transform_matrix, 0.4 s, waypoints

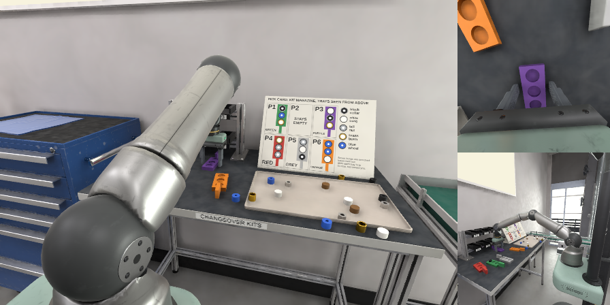R 699 76 16, 0 0 -100, 4 100 0, 62. Base. Camera -149 -199 385, 91 22 -35, 24 -97 1
matrix: -0.999 0.043 0.005 0.699 0.043 0.999 -0.001 0.076 -0.005 0.000 -1.000 0.016; gripper: 0.062
base: 0.000 0.000 0.000

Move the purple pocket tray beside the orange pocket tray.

matrix: -0.999 0.033 -0.001 0.699 0.033 0.999 0.004 0.075 0.001 0.004 -1.000 0.015; gripper: 0.022
